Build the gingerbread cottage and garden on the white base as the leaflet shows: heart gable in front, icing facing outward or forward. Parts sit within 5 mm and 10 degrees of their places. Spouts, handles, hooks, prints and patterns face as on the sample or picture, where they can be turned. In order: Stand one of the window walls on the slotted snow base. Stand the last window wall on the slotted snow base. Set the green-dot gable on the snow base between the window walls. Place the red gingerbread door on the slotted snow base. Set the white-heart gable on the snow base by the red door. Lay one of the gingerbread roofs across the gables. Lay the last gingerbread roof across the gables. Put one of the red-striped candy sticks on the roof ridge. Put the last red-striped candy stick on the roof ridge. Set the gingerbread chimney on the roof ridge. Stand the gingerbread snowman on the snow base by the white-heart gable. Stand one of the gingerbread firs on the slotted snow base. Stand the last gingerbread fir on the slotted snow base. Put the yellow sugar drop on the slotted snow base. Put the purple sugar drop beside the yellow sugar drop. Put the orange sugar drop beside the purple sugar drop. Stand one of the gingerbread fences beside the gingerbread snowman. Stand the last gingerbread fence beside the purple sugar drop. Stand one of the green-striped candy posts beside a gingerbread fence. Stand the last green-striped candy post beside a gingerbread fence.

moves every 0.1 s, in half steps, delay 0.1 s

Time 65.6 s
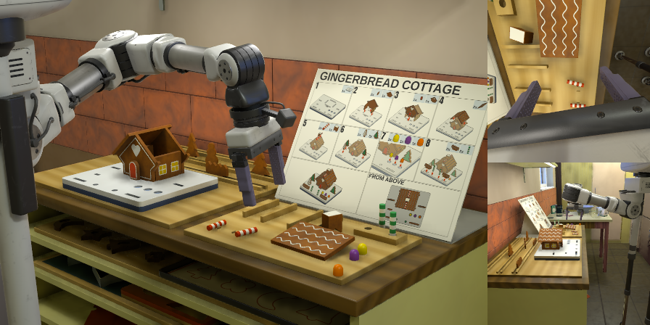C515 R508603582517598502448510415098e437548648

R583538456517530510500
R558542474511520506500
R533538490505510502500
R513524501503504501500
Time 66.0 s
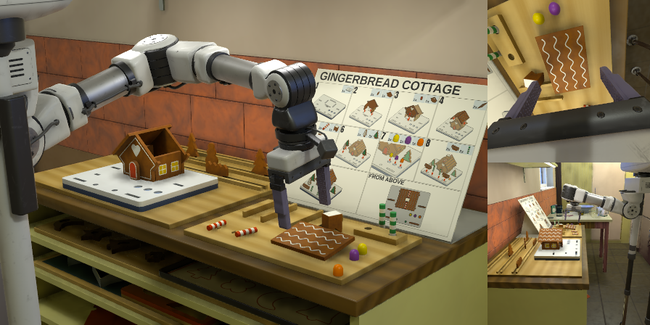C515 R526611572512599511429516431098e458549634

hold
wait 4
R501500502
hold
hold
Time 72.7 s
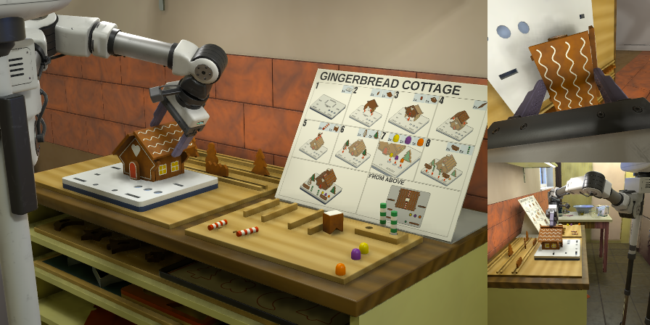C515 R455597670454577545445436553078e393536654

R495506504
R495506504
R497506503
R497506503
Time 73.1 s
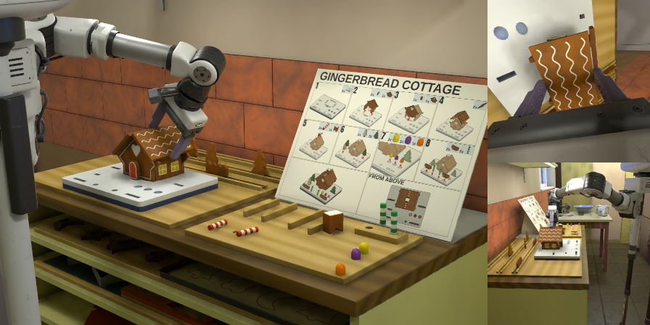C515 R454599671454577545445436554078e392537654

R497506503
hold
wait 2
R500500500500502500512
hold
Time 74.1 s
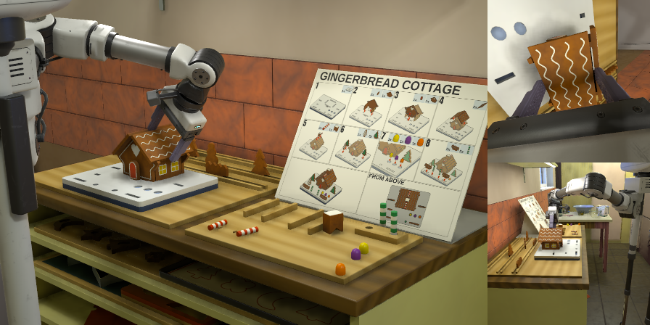C515 R454600671455577545445436554090e391537654

hold
hold
R508486490
R518474477501496497500
R532470453502484486500
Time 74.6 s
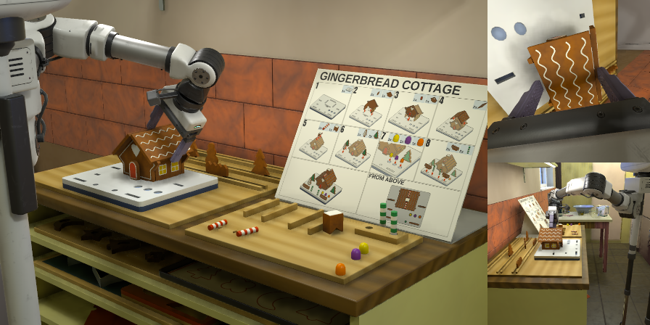C515 R454599671455577545445436554090e392537654

R540478432504472474477
R544492412506460464500
R544506402505450458500
R543514400505442456500
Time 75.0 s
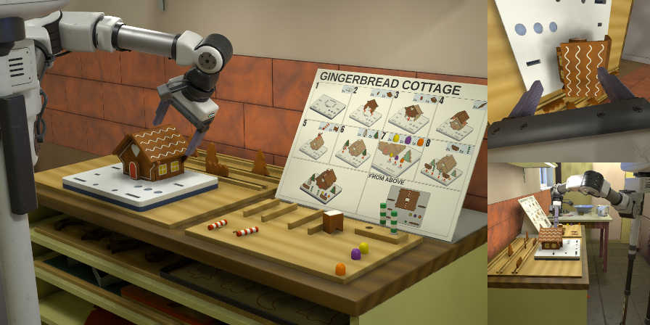C515 R460594660459582541431443544090e397535653

R541518401503438457500
R541522401499438459500
R541522401495436460500
R541522401493434464500
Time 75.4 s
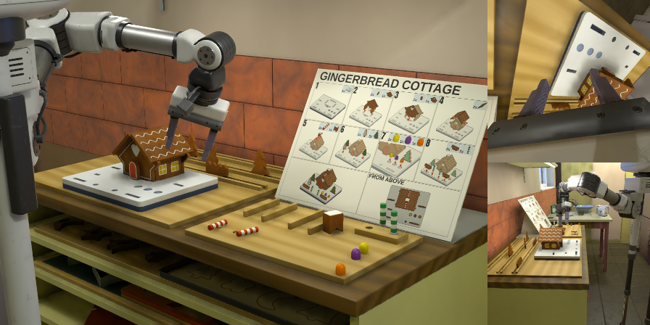C515 R470598636474593527404472502067e401536654

R540524399492434467500e528526509
R539530401491434469500e533548516
R538534404487434471500
R535540416487440475500
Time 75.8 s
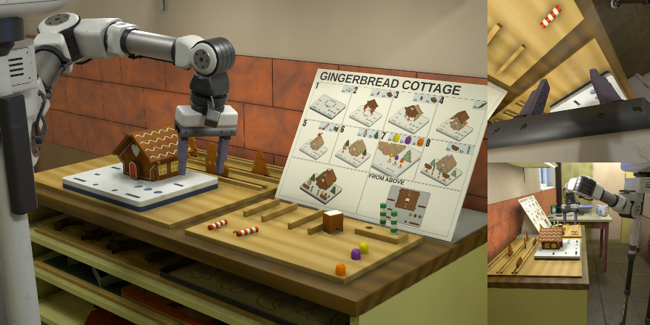C515 R477602618486598514407492464067e408541655

R530542430487452482500
R519542454491468489500
R511536475495484494500
R503522492497494497500
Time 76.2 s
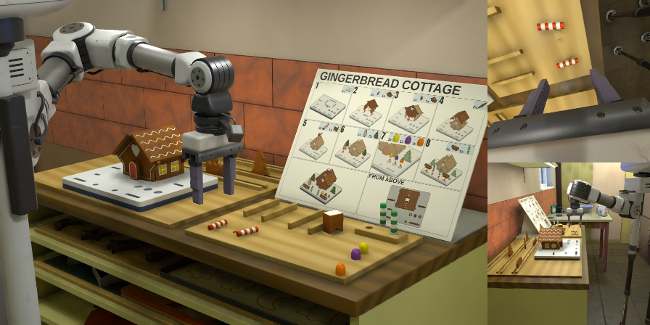C515 R484611600499600502429501430067e414545655

R501508497
hold
hold
R501510502502498499500
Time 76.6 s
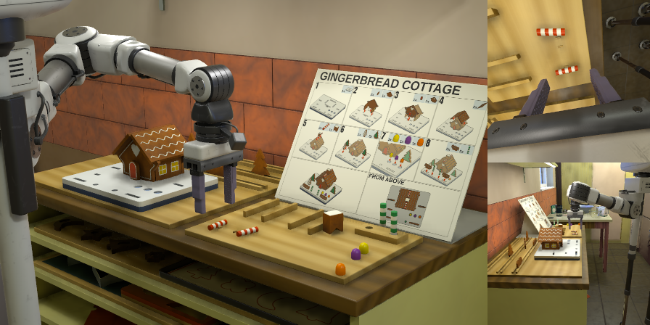C515 R485614599501600500431501428067e414546656

R503520503
R503532503
R503536503
R503532501
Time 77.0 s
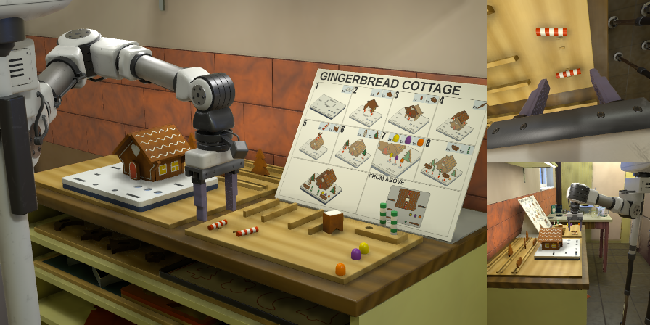C515 R485618600501600501432501427067e415548656

R500522500
R499512498
R500504500
hold
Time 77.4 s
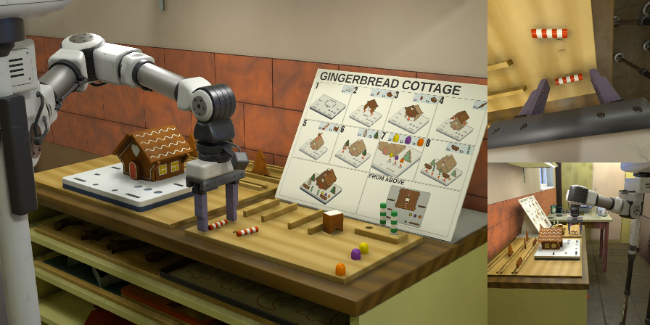C515 R486623600501600501432501427067e416550656

R500500500500498500466
hold
hold
hold
hold
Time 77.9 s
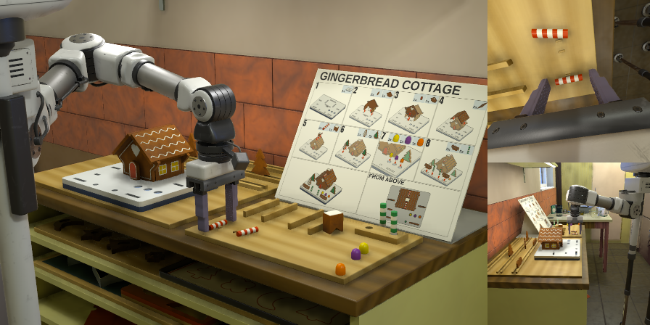C515 R486623600501600501432501426058e416550656

hold
hold
hold
R498478505
R494456516
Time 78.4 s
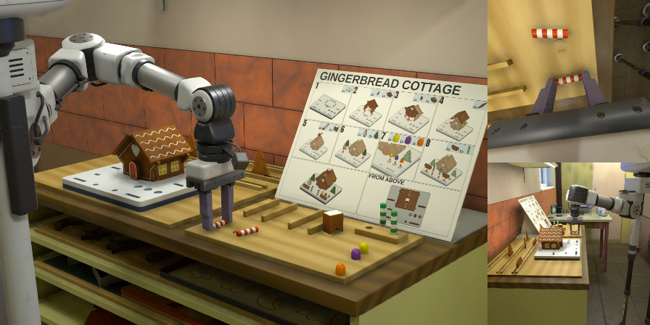C515 R486623600501600501432501426042e416550656

R481440546
R469434577
R463438602
R457446614500502500500
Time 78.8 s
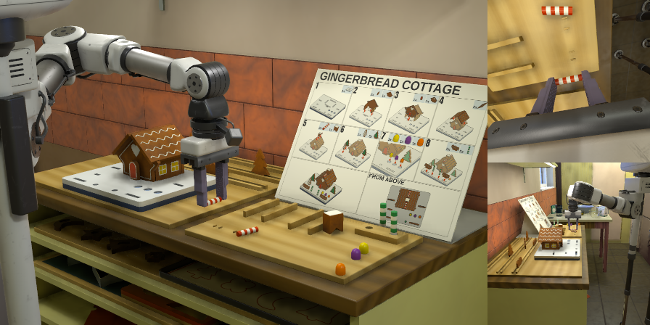C515 R482612609501600501432502426042e405546657

R455454619
R453458620
R453460620
R454460622
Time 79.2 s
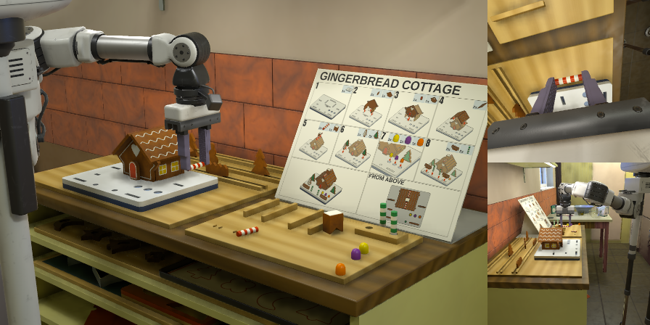C515 R473601633501600501432501427042e384546656

R456460621501502502500
R456460621
R456460621
R456464616
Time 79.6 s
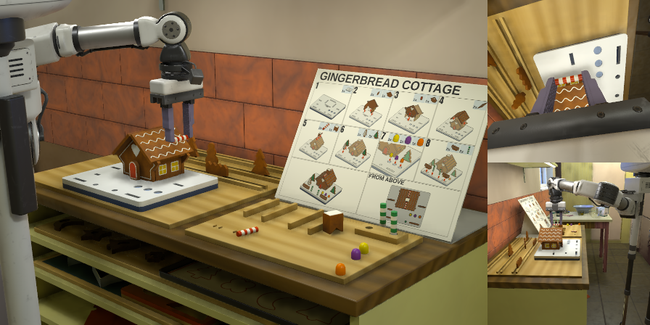C515 R464594656501600501431501428042e373547654

R461474603
R470486584
R483502554
R490514526
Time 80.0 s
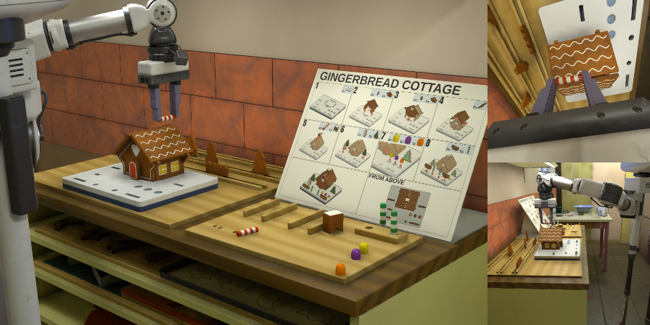C515 R455587681500600501431501428042e370547653

R497514508
R499506503500502500500
hold
hold
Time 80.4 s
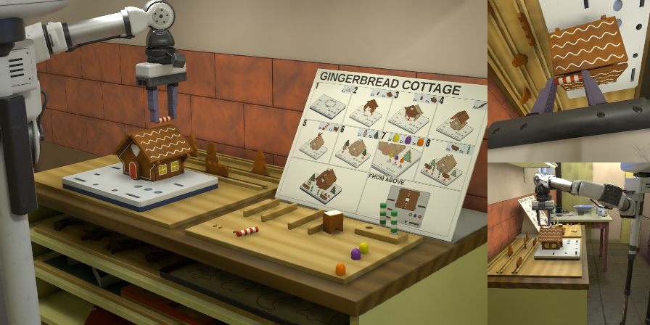C515 R454589684500600501431501428042e369548654

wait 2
R500502500
R500506500
R500510500
R500510500
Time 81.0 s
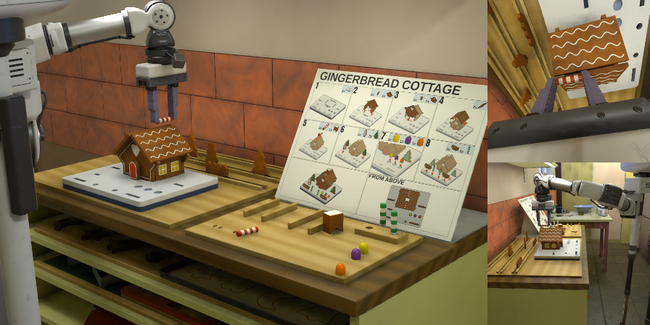C515 R454589684500600501430501428042e369549654

R500510500
R500510500
R500508500
hold
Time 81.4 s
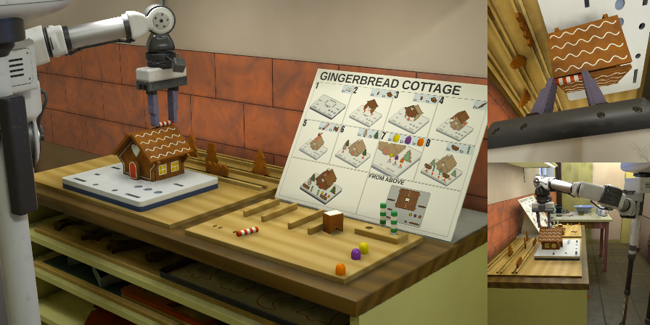C515 R454592684500600501430501428042e369550654

R499502498
hold
hold
hold
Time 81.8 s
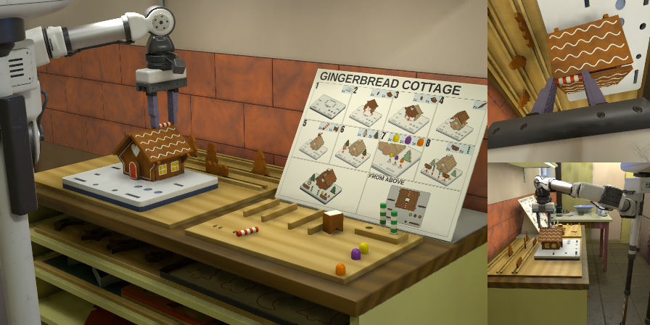C515 R453592684500600501430501428042e369550654

R500500500500500500510
R500500500500500500508
hold
hold
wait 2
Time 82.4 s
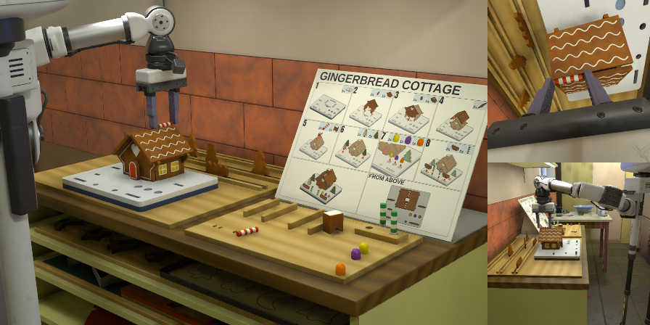C515 R453592684500600501430501428050e369550654

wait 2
R501480497
R505462491
R517462464500502500500
R530476436500504500517
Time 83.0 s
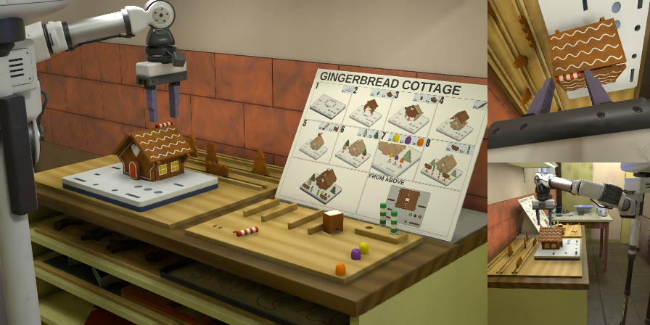C515 R454587683500600501430501428050e369548653

R544496408500506500500
R552516391500508500500
R557530382500508500500
R557534382500508500500
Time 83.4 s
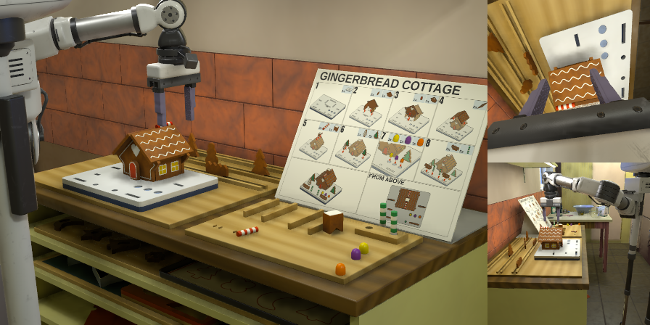C515 R464588663500600502427501432067e373545654

R557536382497508499500
R557536382497508499500
R557538382498508501500
R557536382500508500500
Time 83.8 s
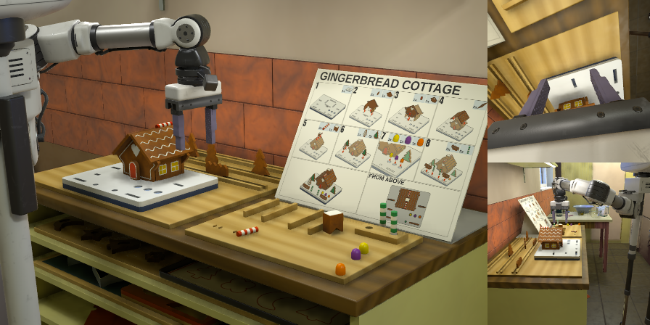C515 R474594641501600501424501435067e385545656

R557536382499508498500
R557536382499508498500
R556538385500506500500
R557538387500506500500
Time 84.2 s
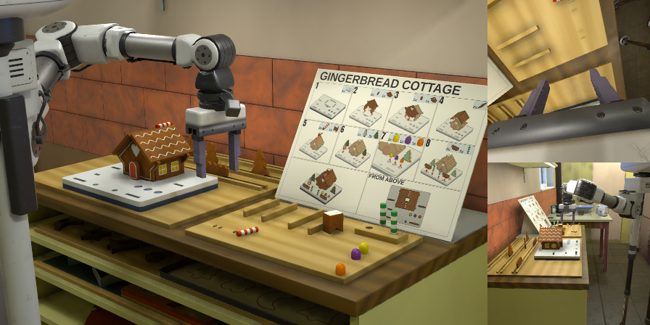C515 R487603613501600501420501440067e404544656

R552538396499508498500
R543536411497506499500
R531534438497504499500
R519528463
